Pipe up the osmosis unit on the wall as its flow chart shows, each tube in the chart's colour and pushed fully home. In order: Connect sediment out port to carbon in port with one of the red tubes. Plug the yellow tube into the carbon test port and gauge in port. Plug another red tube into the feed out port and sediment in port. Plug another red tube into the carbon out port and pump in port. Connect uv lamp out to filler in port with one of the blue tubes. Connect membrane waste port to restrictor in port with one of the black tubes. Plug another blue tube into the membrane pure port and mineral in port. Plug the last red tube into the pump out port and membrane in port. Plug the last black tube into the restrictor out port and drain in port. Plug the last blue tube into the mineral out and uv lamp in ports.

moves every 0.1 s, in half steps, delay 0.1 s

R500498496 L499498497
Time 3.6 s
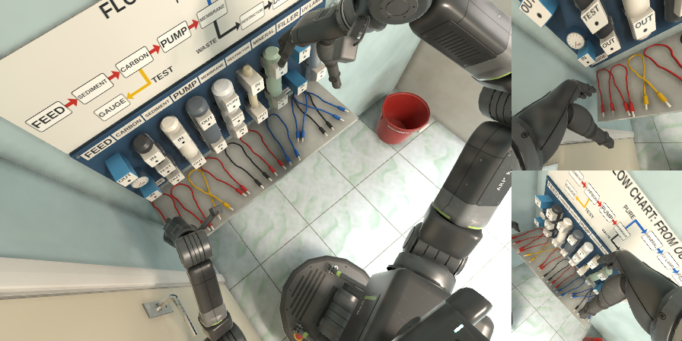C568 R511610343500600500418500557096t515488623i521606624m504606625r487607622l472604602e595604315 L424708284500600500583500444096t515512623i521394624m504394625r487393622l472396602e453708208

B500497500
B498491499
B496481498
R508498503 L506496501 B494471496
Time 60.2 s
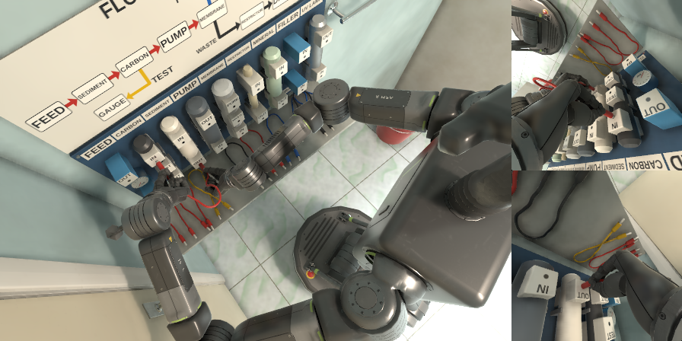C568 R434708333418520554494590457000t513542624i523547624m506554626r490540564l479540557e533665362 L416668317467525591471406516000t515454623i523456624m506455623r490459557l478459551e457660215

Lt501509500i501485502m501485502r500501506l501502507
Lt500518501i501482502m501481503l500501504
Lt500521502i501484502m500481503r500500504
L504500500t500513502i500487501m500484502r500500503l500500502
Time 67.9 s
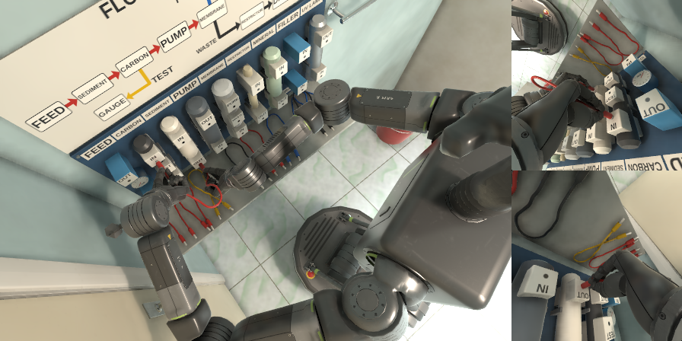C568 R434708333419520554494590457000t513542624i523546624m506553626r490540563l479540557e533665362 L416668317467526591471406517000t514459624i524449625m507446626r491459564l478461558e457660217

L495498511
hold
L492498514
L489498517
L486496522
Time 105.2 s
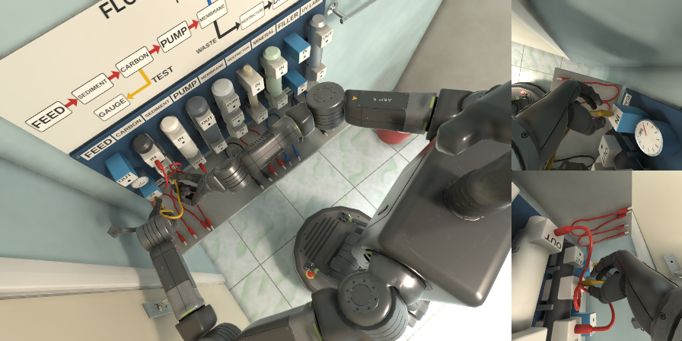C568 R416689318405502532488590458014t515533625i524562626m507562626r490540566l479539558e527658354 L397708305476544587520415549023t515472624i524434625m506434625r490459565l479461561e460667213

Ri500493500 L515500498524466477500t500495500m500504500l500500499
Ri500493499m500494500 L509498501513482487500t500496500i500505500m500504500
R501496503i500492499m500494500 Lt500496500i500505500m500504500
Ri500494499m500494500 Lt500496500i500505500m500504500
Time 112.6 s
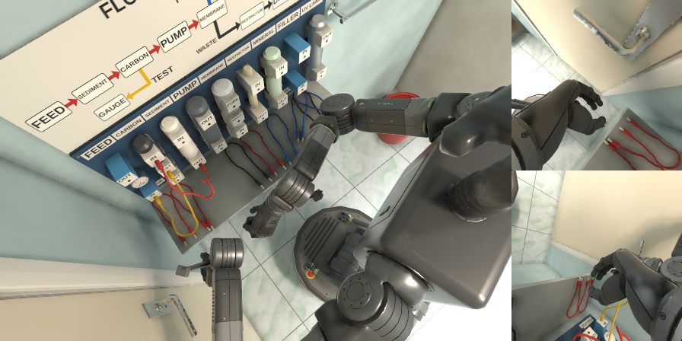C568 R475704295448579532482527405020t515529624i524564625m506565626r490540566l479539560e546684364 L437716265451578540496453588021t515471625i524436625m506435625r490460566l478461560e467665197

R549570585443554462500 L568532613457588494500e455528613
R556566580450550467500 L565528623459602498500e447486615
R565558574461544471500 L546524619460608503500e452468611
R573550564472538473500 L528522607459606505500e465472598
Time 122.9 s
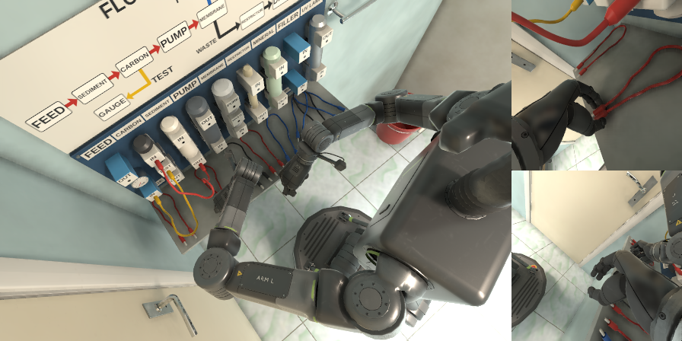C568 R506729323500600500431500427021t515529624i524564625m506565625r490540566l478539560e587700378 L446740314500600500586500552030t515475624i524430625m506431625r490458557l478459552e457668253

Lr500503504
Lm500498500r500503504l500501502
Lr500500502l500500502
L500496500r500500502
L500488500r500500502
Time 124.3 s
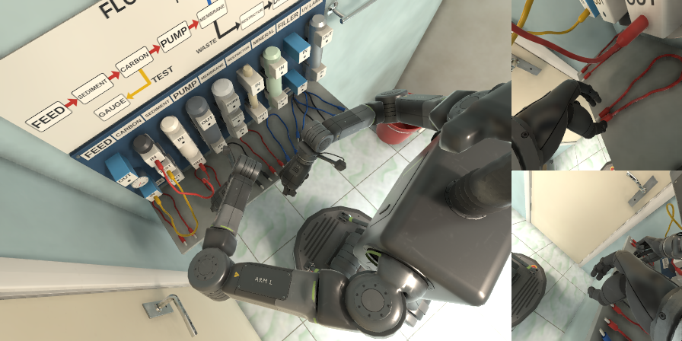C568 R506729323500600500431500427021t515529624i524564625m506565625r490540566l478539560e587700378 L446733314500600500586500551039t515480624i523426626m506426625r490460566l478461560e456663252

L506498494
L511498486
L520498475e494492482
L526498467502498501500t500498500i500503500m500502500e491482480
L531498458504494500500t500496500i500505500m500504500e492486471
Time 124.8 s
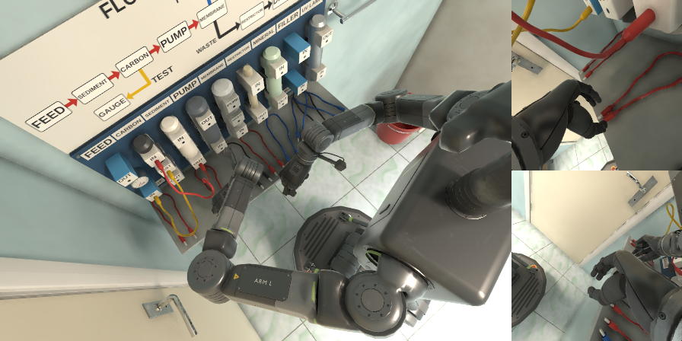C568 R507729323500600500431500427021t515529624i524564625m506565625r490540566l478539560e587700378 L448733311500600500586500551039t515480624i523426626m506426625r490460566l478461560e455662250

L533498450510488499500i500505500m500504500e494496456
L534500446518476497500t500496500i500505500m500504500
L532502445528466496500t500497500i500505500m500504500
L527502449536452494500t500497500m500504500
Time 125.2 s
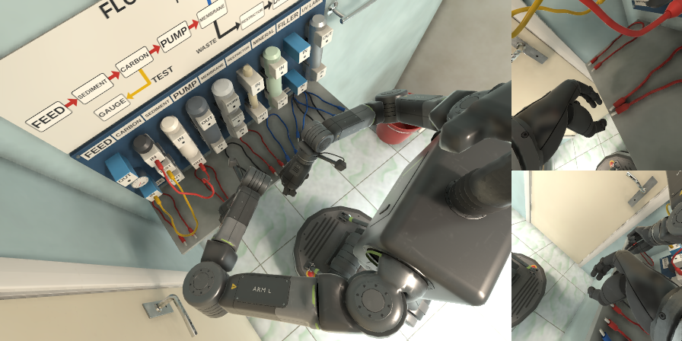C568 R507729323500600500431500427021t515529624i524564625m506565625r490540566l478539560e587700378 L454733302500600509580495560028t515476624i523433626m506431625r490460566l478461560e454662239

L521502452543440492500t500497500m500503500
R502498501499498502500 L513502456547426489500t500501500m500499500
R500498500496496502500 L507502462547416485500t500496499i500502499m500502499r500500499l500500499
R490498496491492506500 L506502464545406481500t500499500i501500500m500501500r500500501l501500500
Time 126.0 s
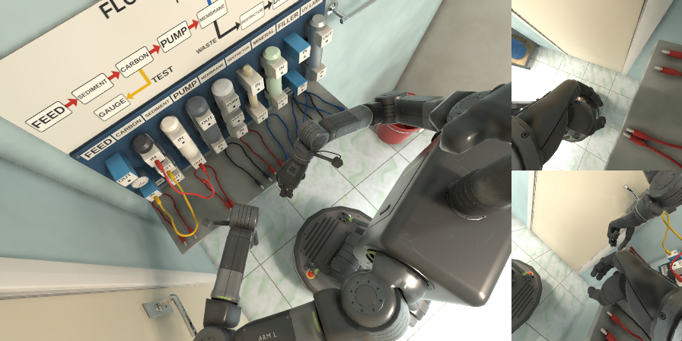C568 R502729320495599490437489423021t515529624i524564625m506565625r490540566l478539560e585701377 L457734288482584551494447585019t515471624i524437625m506435625r490460566l479461559e460666212

R361506439469500511500 L509496459517386461500t500499500i500499500m500500501r500500501l501500500e519478443
R351508452474510507500 L511492460510388457500t499505502i500496501m500498501r500500502l500500502
R350508468482518503500 L514490462504390453500
R369506494498524496500 L515486465496398453500
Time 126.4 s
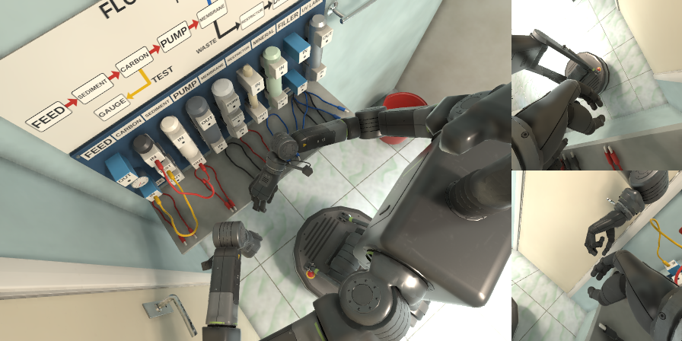C568 R476730308489595472440471426021t515529624i524564625m506565625r490540566l478539560e567703364 L458733280466584542428448547016t515468623i523437625m506436625r490460566l479461559e464662201

R390504514513526491500e411448473 L514486466490404451500t500501500
R415502534527524486500e419428501 L515484469486416454500
R432504545537522483500e420412511 L513484472486426454500
R448502545537518483500e431414504 L509482478485438460500
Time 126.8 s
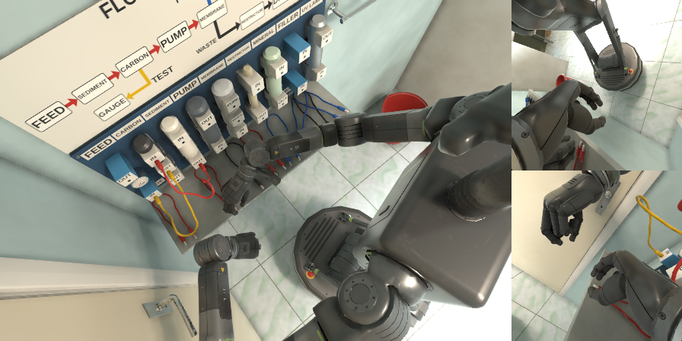C568 R454732309491597477428478434021t515529624i524564625m506565625r490540566l478539560e549694358 L461731272475595517403476492020t515471624i523435625m506436625r490460566l478461560e466660195

R460500538532514487500e440426493 L510486480485450464500
R474498526521510492500e460448492 L510488485486464473500
R487498513512504496500e478468493 L506492490491476480500
Re489484498 L505494496496486491500
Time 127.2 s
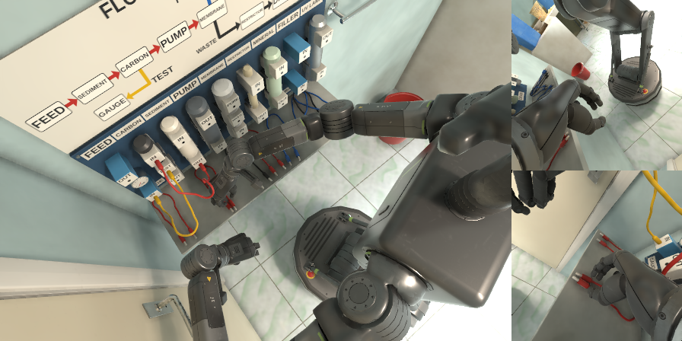C568 R445733317500600499420499440021t515529624i524564625m506565625r490540566l478539560e537678357 L463729268497600502409498458020t515471624i523435625m506436625r490460566l478461560e468658192

R502498501
hold
hold
hold
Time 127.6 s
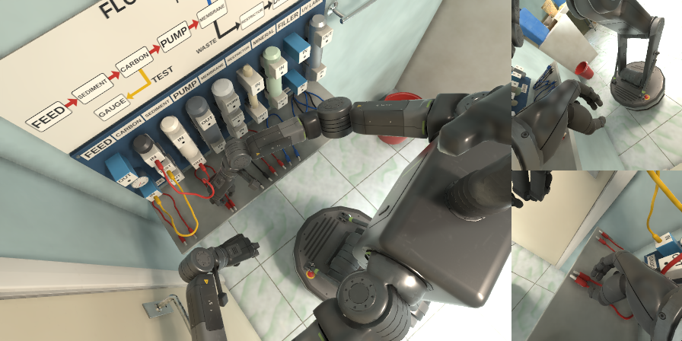C568 R445733318500600500420500440021t515529624i524564625m506565625r490540566l478539560e537677358 L464729267500600501411500454020t515471624i523435625m506436625r490460566l478461560e468658192

R510496495
R517496487500502500500e507500511
R530498479e510496522
R536498473e509488527
R540504471e510490525
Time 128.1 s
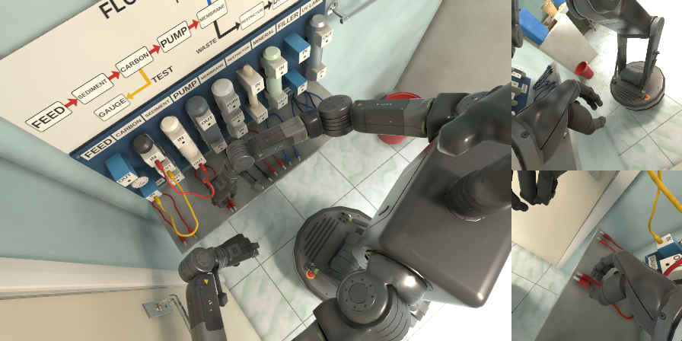C568 R448733315500600500420500440021t515529624i524564625m506565625r490540566l478539560e538677362 L464729267500600501411500454020t515471624i523435625m506436625r490460566l478461560e468658192

R536510473499502502500e509502515
R526520481e510514504 L503498499
R517524487e506518494
R509522494
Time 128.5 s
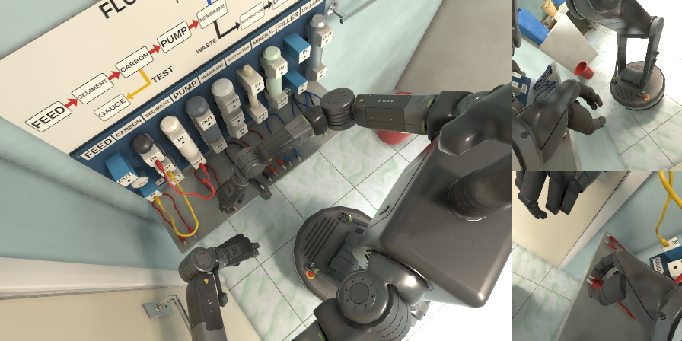C568 R454736310499600500419500441021t515529624i524564625m506565625r490540566l478539560e541678364 L464729267500600501411500454020t515471624i523435625m506436625r490460566l478461560e468658192

R506516499
R512508507
R521502515e516514512
R533498523e528522520
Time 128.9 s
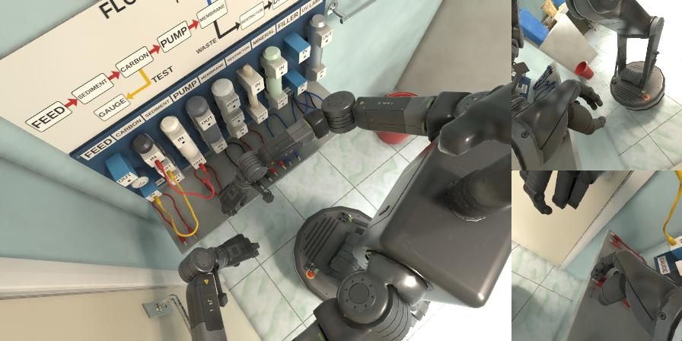C568 R455739310499600500419500441021t515529624i524564625m506565625r490540566l478539560e542680364 L464729267500600501411500454020t515471624i523435625m506436625r490460566l478461560e468658192

R536498525e534526521
R533498523e529520518
R524494515e519514512
R509484508501498498500
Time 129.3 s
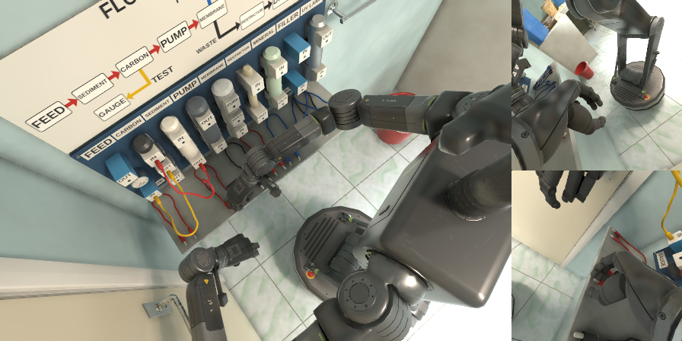C568 R461739315499600500419499441021t515529624i524564625m506565625r490540566l478539560e548684368 L464729267500600501411500454020t515471624i523435625m506436625r490460566l478461560e468658192

R498474503501494498500
R478468510501486498500
R461470518500476500500
R449480525500468500500e451458469
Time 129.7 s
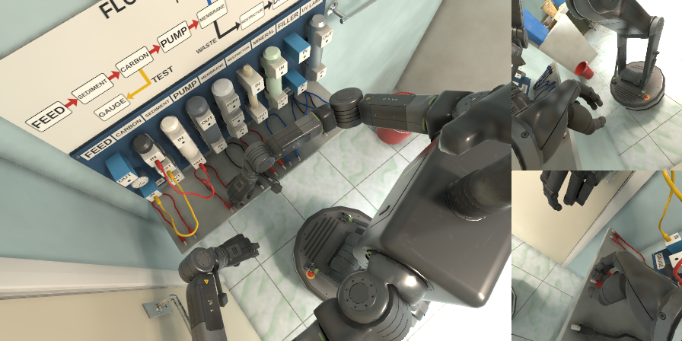C568 R459734316500600501423501436021t515529624i524564625m506565625r490540566l478539560e545681367 L464729267500600501411500454020t515471624i523435625m506436625r490460566l478461560e468658192

R449490525500464500500e446456459
R461496521499472502500e456462465
R478496512499482502500e471476475
R491496506e487488487
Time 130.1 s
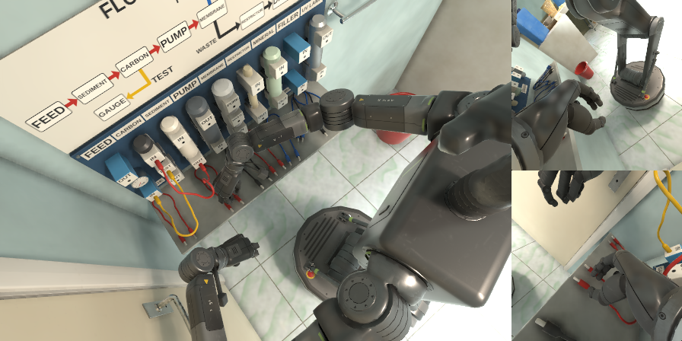C568 R451733320501600500436501423021t515529624i524564625m506565625r490540566l478539560e538675362 L464729267500600501411500454020t515471624i523435625m506436625r490460566l478461560e468658192

Re494494494
hold
hold
hold
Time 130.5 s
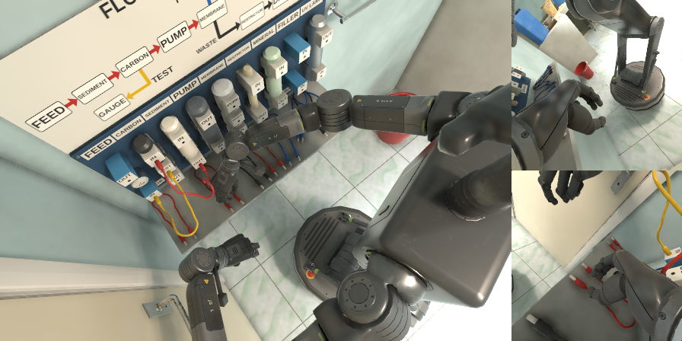C568 R449733321500600500439500421021t515529624i524564625m506565625r490540566l478539560e536673361 L464729267500600501411500455020t515471624i523435625m506436625r490460566l478461560e468658192

R508500498500504500500
R517502496500510500500e510498518
R522512495500514500500e515498526
R525522494499516502500e513502525
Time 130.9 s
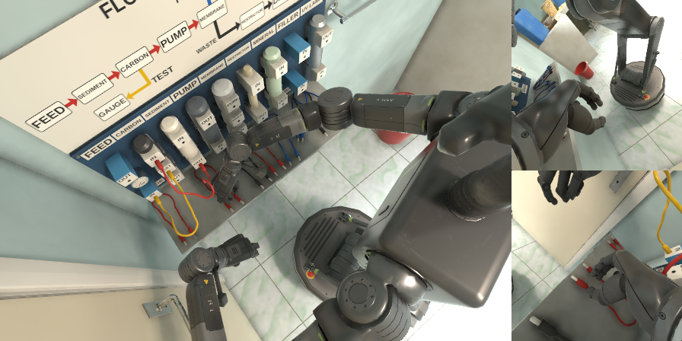C568 R451734320500600500435500424021t515529624i524564625m506565625r490540566l478539560e538673364 L464729267500600501411500454020t515471624i523435625m506436625r490460566l478461560e468657192

R519530496500512500500e513512510
R513530499e507514500
R506520499500502500500
R503510499t500502500i500498500m500497500
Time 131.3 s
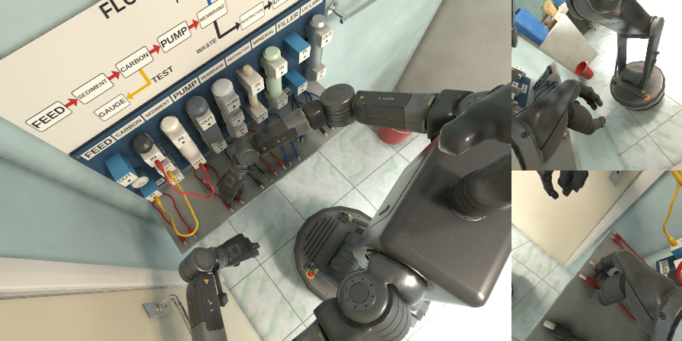C568 R453739320500600500431500428021t515529624i524564625m506565625r490540566l478539560e540675365 L464729267500600501411500454020t515471624i523435625m506436625r490460566l478461560e468658192

Rt500504500i500496500m500495500
Ri500496500m500495500
R503498499t500503500i500496500m500495500
Rt500503500i500496500m500495500
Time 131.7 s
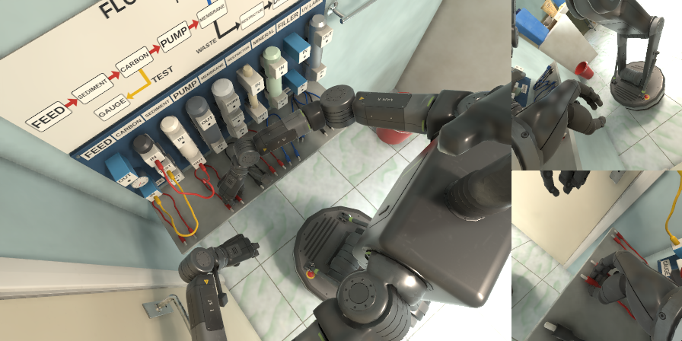C568 R453740320500600500431500428012t516533624i524560625m506559626r490540566l478539560e540675365 L464729267500600501411500454020t515471624i523435625m506436625r490460566l478461560e468658192

Ri500496500m500494499
Rt500498500i500495500m500500499
Rt500503499i500499500m500498499
Rt500509498i499499499m500497499r500500498l501500498
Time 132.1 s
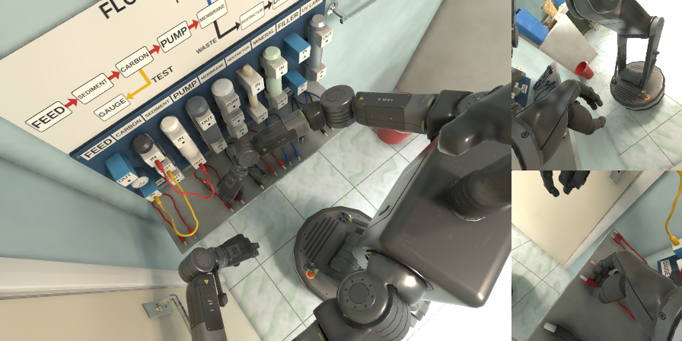C568 R453740319500600500431500428011t515531624i524557626m506557625r490540566l478539560e540675365 L464729267500600501411500454020t515471624i523435625m506436625r490460566l478461560e468658192

Rt501513496i499498498m499494498r500500497
Ri499496498r500500497l501500497
R506494499t501511497i499494498m499493497r500500497
R509490494500502500500m500493497r500500497l501500498
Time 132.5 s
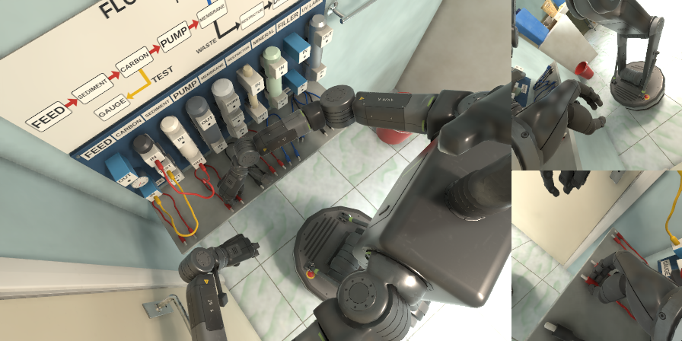C568 R453740319500600500431500428008t516534624i523558625m506557626r490540563l479539557e540675365 L464729267500600501411500454020t515471624i523435625m506436625r490460566l478461560e468658192

R520486479500506500500r500500497l500500498
R534486465500510500500
R547494451500514500500i500495499r500501497l500500498
R550504446499514502500e529542502
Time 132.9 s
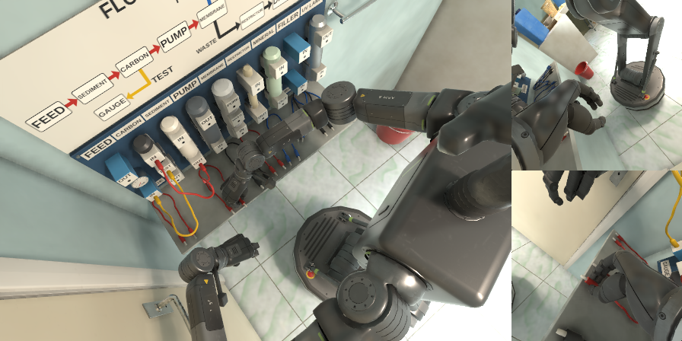C568 R458738314500600500426500432008t516534624i523557625m506556625r490540559l479540554e542675369 L464729267500600501411500454020t515471624i523435625m506436625r490460566l478461560e468658192

R543512454499512502500r500501498l500501498e541580476
R532514468500510500500t500508498i499497499m500495498e543592461
R517508485t500503499i499499499m500498499r500500501l501500500e526558469
R509504494500502500500t500499500i500501500m500501500l500499501e511526483
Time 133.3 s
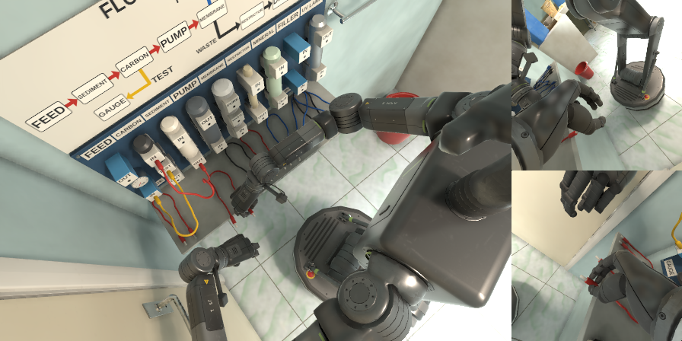C568 R465741307500600500422500437009t515533624i524557625m507556625r490541558l479540553e549688364 L464729267500600501411500454020t515471624i523435625m506436625r490460566l478461560e468658192

Rt500499500i500502500
Rt500499500i500502500m500502500
Rt500498500i500503500m500503500
Rt500494500i500507500m500507500r500500501l501500501
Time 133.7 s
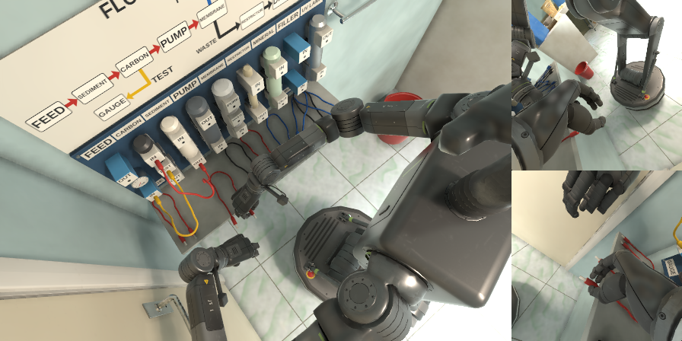C568 R465741307500600500422500437013t515532624i524560625m507559626r490541559l478539554e549689364 L464729267500600501411500454020t515471624i523435625m506436625r490460566l478461560e468658192

Rt500495500m500508500r500500503l500500503
Rt500497500r500500504l500500503
Rl500500503
Rr500500503
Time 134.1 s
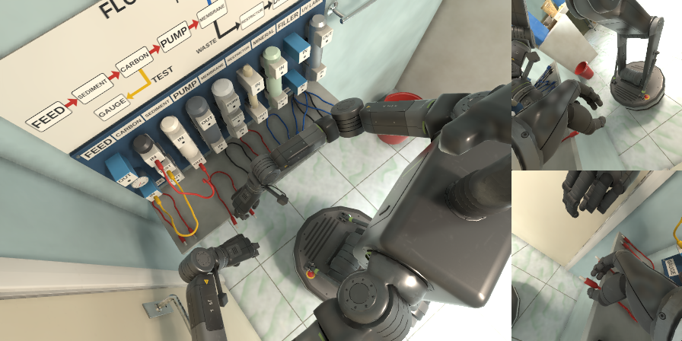C568 R465741307500600500422500437024t515527624i524566625m507567626r490541563l478539557e549689364 L464729267500600501411500454020t515471624i523435625m506436625r490460566l478461560e468658192

Rl501500502
R502498501498500499500r500500502
R500498504488500493500r500500502l500500502
R497502508477500483500l500500501
R495506511463500472500
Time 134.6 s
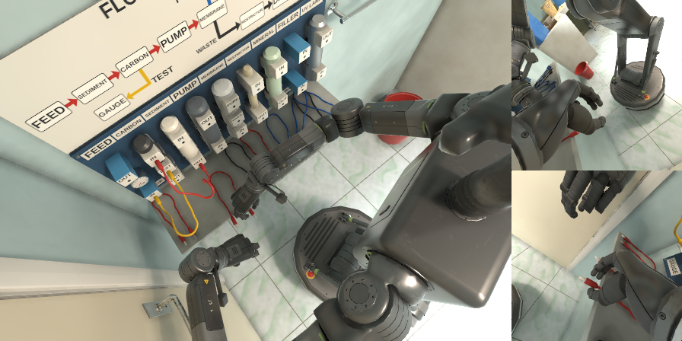C568 R465741307505600494422499437025t515527624i524566625m507567626r490540566l479539560e549689363 L464729267500600501411500454020t515471624i523435625m506436625r490460566l478461560e468658192

R493508512456500465500e470484476
R491506511457500466500e462474474
R491502511468500473500e462472474
R497500505480500483500e475484480
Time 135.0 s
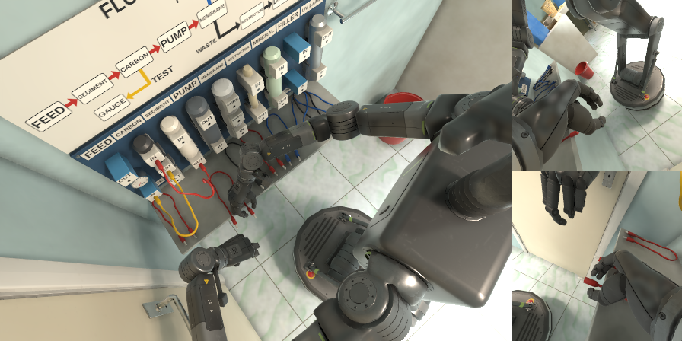C568 R464742308523593471422500437025t515527624i524566625m507567626r490540566l479539560e545687360 L464729267500600501411500454020t515471624i523435625m506436625r490460566l478461560e468658192

hold
hold
hold
hold
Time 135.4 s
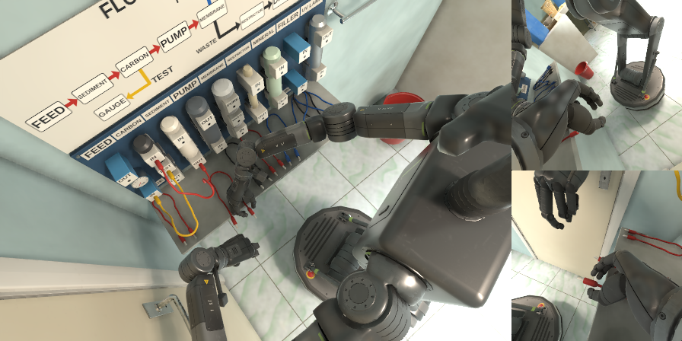C568 R464742308528589465422500437025t515527624i524566625m507567626r490540566l479539560e542685358 L464729267500600501411500454020t515471624i523435625m506436625r490460566l478461560e468658192

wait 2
R504498500
R506498501502502501500e502494508
Re503492511
R506498501500504500500
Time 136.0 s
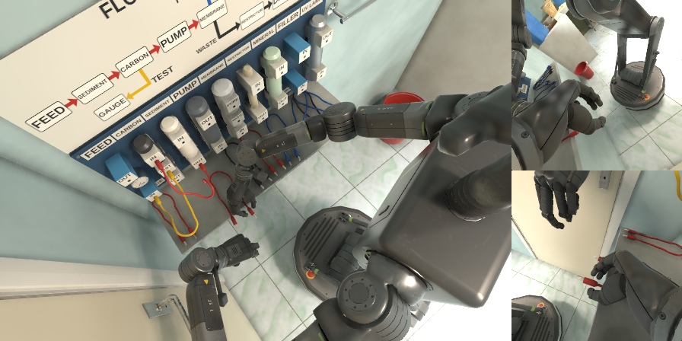C568 R464743308528590465422500438025t515527624i524566625m507567626r490540566l479539560e542685358 L464729267500600501411500454020t515471624i523435625m506436625r490460566l478461560e468658192

hold
R506498501
hold
Rt500503500i500497500m500497500
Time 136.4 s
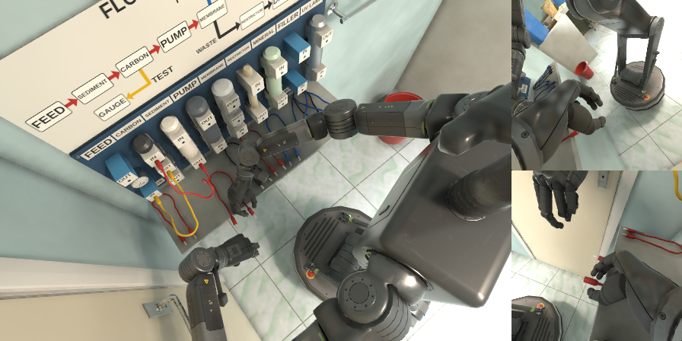C568 R464743309527590465421500439025t515527624i524566625m507567626r490540566l479539560e543684360 L464729267500600501411500454020t515471624i523435625m506436625r490460566l478461560e468658192

Rt500505500i500495500m500494500
Rt500505500i500495500
Rt500505500i500495500m500494500
Rt500504500i500495500m500494500
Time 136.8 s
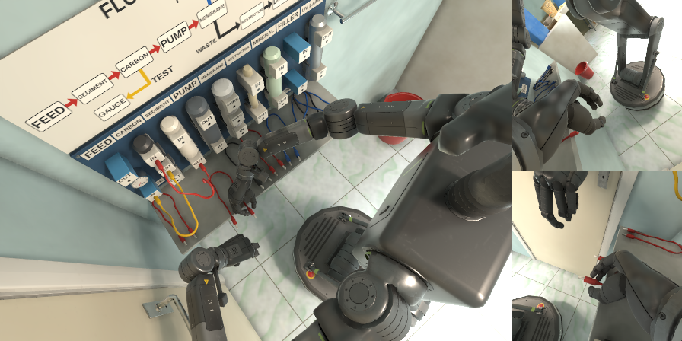C568 R464743309527590465421500439015t515532624i524561625m507561626r490540566l479539560e543684360 L464729267500600501411500454020t515471624i523435625m506436625r490460566l478461560e468658192

Rt500504500i500495500m500494500
Rt499500500i500499500m500494500
Rt500505498i499498499m500498498
Rt501510497i499497498m499497497r500500498l500500498
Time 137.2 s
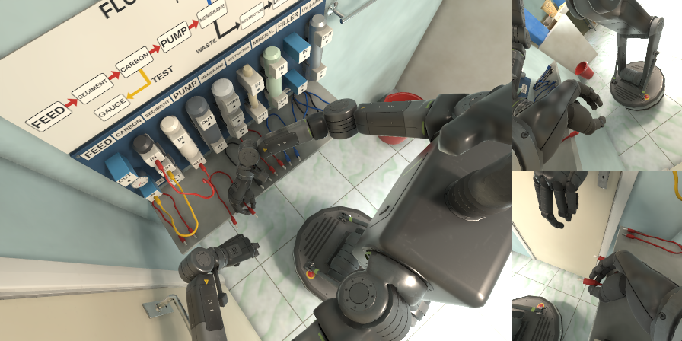C568 R464742309527590465421500439010t515532625i524558626m507556627r490540566l479539560e543684360 L464729267500600501411500454020t515471624i523435625m506436625r490460566l478461560e468658192

Rt501512496i499496498r500500497l501500497
Rm499496498
Ri499495498m500495498r500500497l501501497
Rr500500497
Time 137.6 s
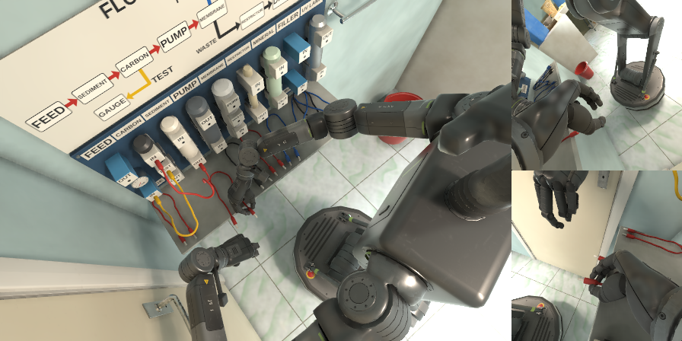C568 R464743309527590465421500439008t515535624i524558625m506557625r491540563l479539557e543684360 L464729267500600501411500454020t515471624i523435625m506436625r490460566l478461560e468658192

Rl500500498
Ri499494499r499500497l500500498
hold
R502492501r500501497l500501498e495490504
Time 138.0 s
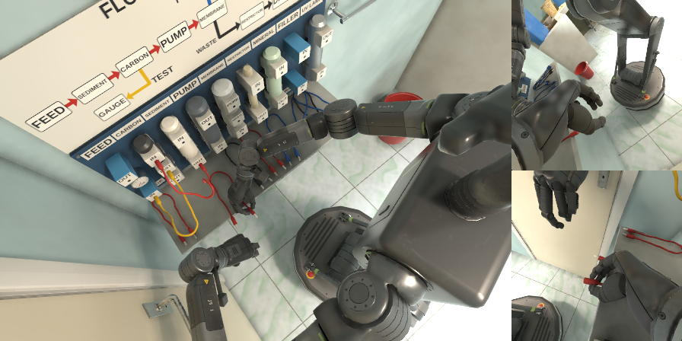C568 R464743309527590465421500439008t515535624i524558625m506557625r490540560l479540554e543684360 L464729267500600501411500454020t515471624i523435625m506436625r490460566l478461560e468658192

R500482504t501510497i499494498l500501498e494482510
R501468510501500503500t501511497r500501498e497474524
R510458518l500501499e504474538 L502498501498502499500
R524462527 L502498501498504499500
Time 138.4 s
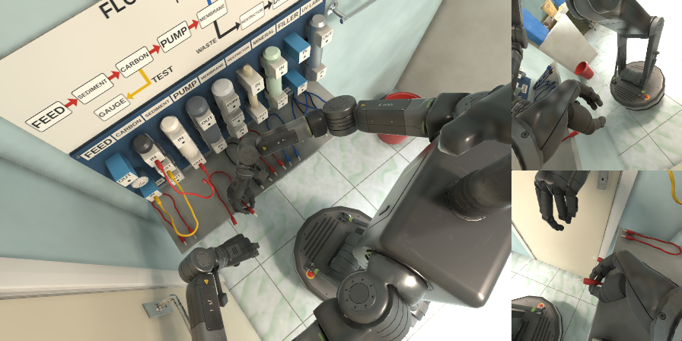C568 R464740309527590465421500439008t515534624i524557626m506557625r490541557l479541552e542681362 L464729267500600501411500454020t515471624i523435625m506436625r490460566l478461560e468658192

R537472535r500501499l500501499 L503498502499506502500
R548486540 L502498508499508502500
R553492540 L497500520499510502500
R547498534 L489502540500512500500
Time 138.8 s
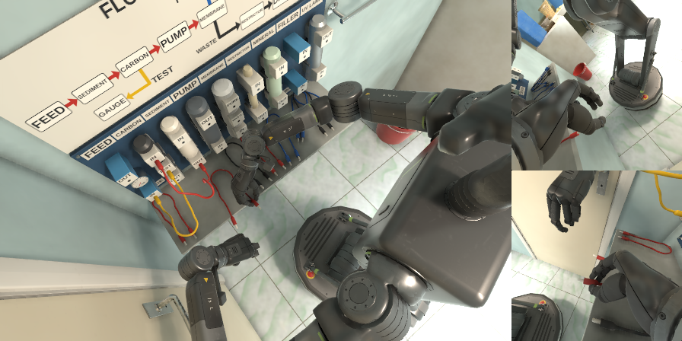C568 R469735315526590465421500439008t515535624i524557626m506557625r490542556l478542551e548679372 L464729267500600500409500458020t515471624i523435625m506436625r490460566l478461560e467658193

R538498526 L480506563500512500500
R525498516 L470508585500512500500
L462510599500510500500
L459510604500510500500
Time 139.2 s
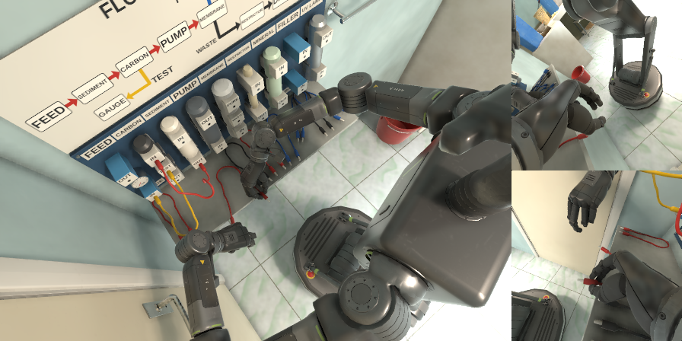C568 R477734321526590465421500439008t515535624i524557626m506557625r490542556l478542551e555680379 L459730280500600500406500466020t515471624i523435625m506436625r490460566l478461560e461667210

L458510601499508502500
L461508589499506502500
L463506574
L471504550
